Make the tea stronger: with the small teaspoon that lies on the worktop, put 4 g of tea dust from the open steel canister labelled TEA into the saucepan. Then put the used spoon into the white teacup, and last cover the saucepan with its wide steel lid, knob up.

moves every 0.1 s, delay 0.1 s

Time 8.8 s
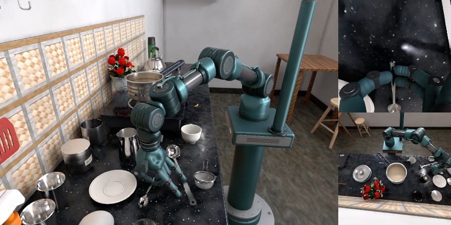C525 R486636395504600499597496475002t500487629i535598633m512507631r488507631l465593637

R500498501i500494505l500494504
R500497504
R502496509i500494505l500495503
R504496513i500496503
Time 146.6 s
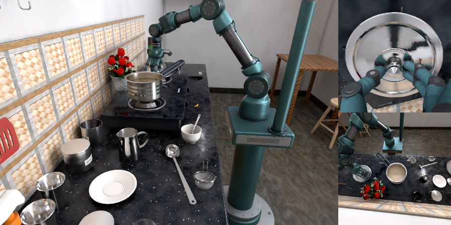C525 R481597608499600500453500412029t500475644i535602629m512522646r488522646l465599632

Rt500499500m500495500r500495500
Rm500498500r500501500
Rt500508498i500498502m500496499r500496499l500502498
Rt500516495i500496504m500492497r500491497l500499500
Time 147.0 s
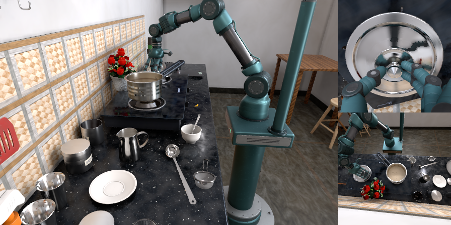C525 R481597608499600500453500412027t500475645i535602629m512519647r488520647l465599632

Rt500521492i500494505m500487495r500486495l500496503
Rt500519493i500494505r500486495l500495504
Rt500519493i500494505m500486495r500485495l500496503
Ri500494505l500498502
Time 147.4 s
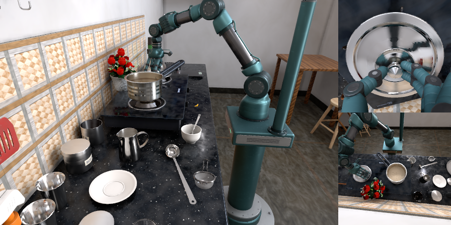C525 R481597608499600500453500412023t500478644i535596634m512519646r488519646l465592638

Ri500493505l500498501
Rt500518493l500498501
hold
R500498500i500497502
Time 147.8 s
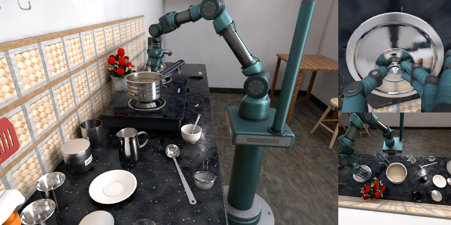C525 R481597608499600500453500412022t500478644i535590640m512519646r488519646l465587641

R500493500i500496502l500503498
R500487500
R501480500
R505471498i500497502
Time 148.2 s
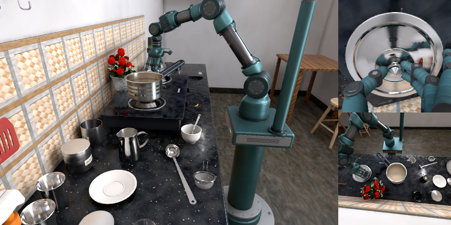C525 R481594608499600500453500412022t500478644i535585642m512519646r488519646l465585643

R510459496i500496502
R515451494
R519447492
R519448488
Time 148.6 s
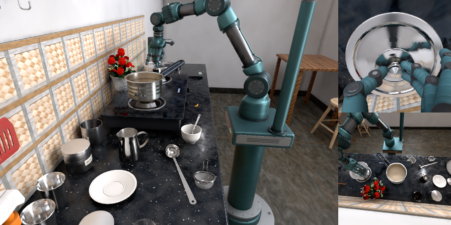C525 R486576606498600501453500412022t500478644i535581644m512519646r488519646l465585642

R518449482500499499500i500498501
R513455471500496499500
R506464459500493500500
R498476450500490500500
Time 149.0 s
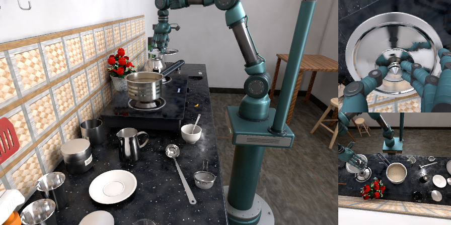C525 R493556596499600501456500410022t500478644i535579645m512519646r488519646l465585642

R492487446500488499500
R490494444500488499500
R490497443499488500500
R492498444499488500500
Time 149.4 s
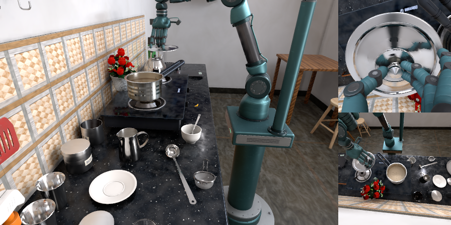C525 R490551574499600501472501404022t500478644i535579645m512519646r488519646l465585642

R494499443500487500500
R496500442500487500500
R498500443500487500500
R497502445499489500500
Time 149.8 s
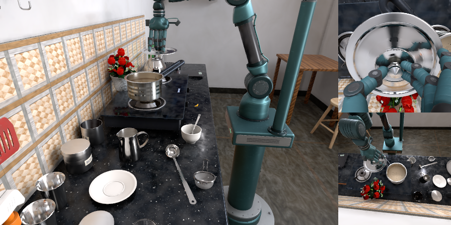C525 R487551550499600501490501401022t500478644i535579645m512519646r488519646l465585642

R494504450499491500500
R489508458500493500500
R484511463500495500500
R480513467
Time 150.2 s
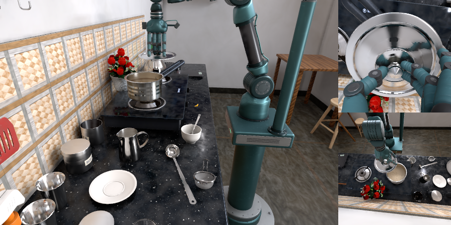C525 R484553529499600501503501400022t500478644i535579645m512519646r488519646l465586642

R477515471499499500500
R477516473
R479516476
R485512481
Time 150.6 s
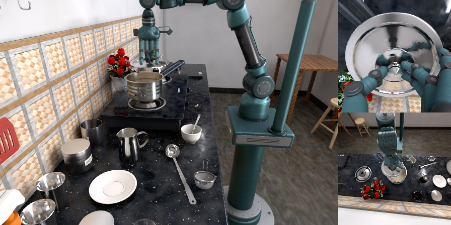C525 R476559518499600501504501400022t500478644i535579645m512519646r488519646l465586642

R491508488
R495504493
hold
hold
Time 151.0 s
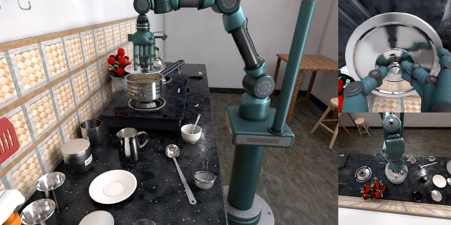C525 R471563512499600500504500400022t500478644i535579645m512519646r488519646l465586642

hold
hold
R500502500
R499505500
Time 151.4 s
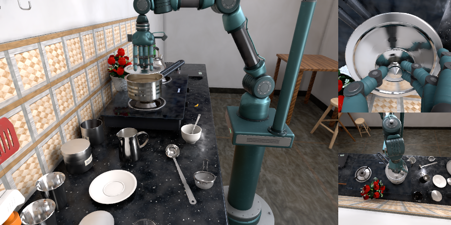C525 R471563512499600500504500400022t500478644i535579645m512519646r488519646l465586642

R499510501
R499514502499500501500
R499515501
R499513501499500500500
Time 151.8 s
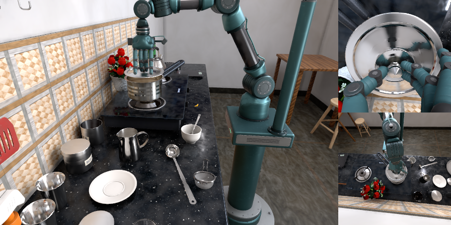C525 R471568513498600499504500400022t500478644i535579645m512519646r488519646l465586642

R499509500
R499506501
hold
hold
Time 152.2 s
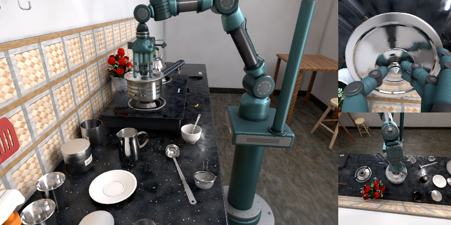C525 R470572513499600499504499400022t500478644i535579645m512519646r488519646l465586642

hold
R500500500
R500502500
R500504500
R500505500
R500505500
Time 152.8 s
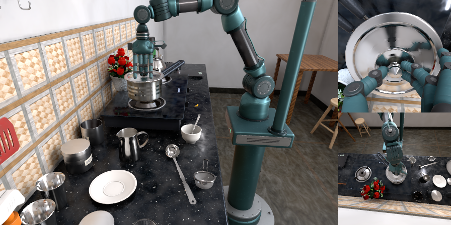C525 R470573513499600499504499400022t500478644i535579645m512519646r488519646l465586642

R500504500
R500504500
R500506500
R500499500
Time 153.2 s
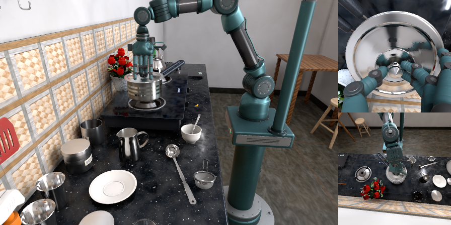C525 R470574513498600499504499400022t500478644i535579645m512519646r488519646l465586642

Rt500517494m500485494r500484494
hold
hold
hold
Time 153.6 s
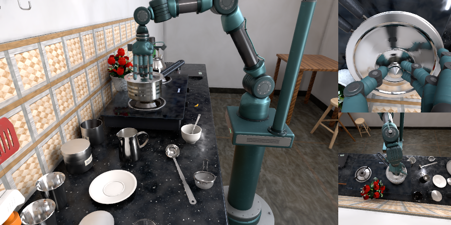C525 R470573513499600499504499400022t500478644i535579645m512518646r488519646l465586642

hold
R500500500t500510497m500492497r500491497l500501499
Rt500501500m500499500r500499500l500501500
Rt500499500m500501500r500501500
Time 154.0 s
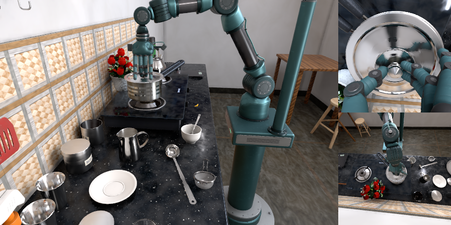C525 R470573513499600499504499400023t500478644i535579645m512519646r488519646l465585642

Rl500501499
Rt500499500m500501500r500501500
Rl500499501
Rt500496500i500502499m500505500r500505500
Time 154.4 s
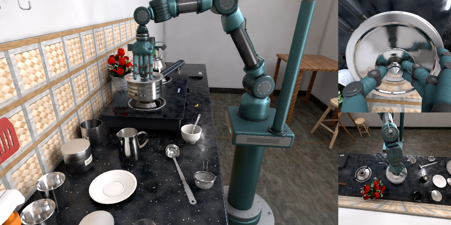C525 R470573513499600499504499400027t500476644i535579645m512521647r488521647l465586642

Rt500491500i500512493m500510500r500510500l500509494
Rt500487500i500517490m500512500r500511500l500508494
Rt500491500i500516489m500508500l500512491
Rt500495500i500511492l500510492
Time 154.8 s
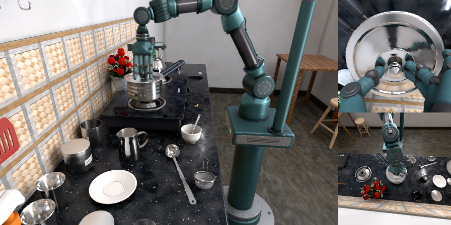C525 R470573513499600499504499400044t500468644i535593637m512531647r488531647l465592638

Ri500504496l500508493
R500498500t500497500i500507494m500502500r500502500
R501494500t500494500i500505496m500505500r500505500
R501487500m500505500l500502498
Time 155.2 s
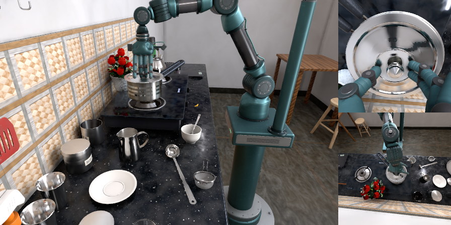C525 R470573513499600499504499400051t500465644i535601631m512533647r488534647l465601630

R501477500
R505468500
R512462501
R518460502
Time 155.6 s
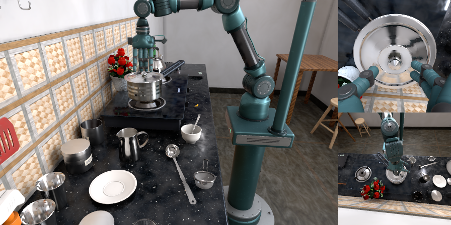C525 R471564513499600499504499400058t500461644i535602629m512537647r488537647l465602629

R520463503
R517470503
R512479502
R507489501
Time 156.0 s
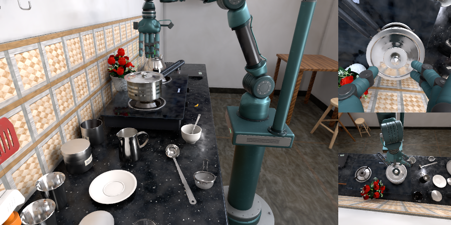C525 R479549514498600499504499400059t500460644i535603629m512537647r488537647l465603629

hold
hold
R500500500
hold
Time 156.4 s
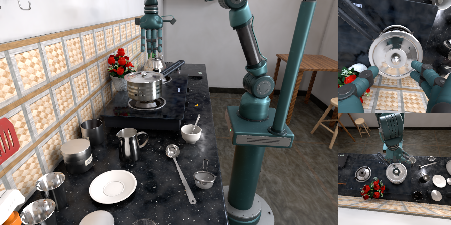C525 R481546514499600499504499400059t500460644i535603629m512537647r488537647l465603629

hold
hold
hold
hold
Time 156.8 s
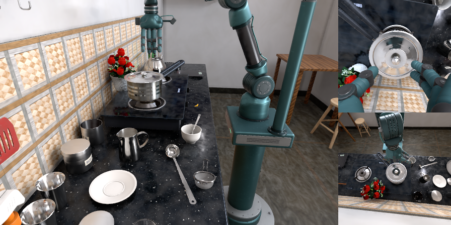C525 R481546514499600499504499400059t500460644i535603629m512537647r488537647l465603629

hold
hold
hold
hold
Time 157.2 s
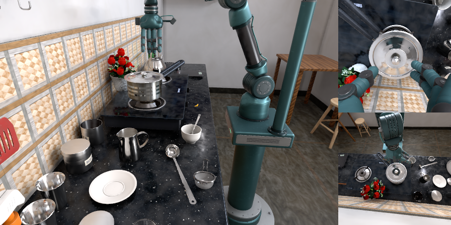C525 R481546514499600499504499400059t500460644i535603629m512537647r488537647l465603629

done
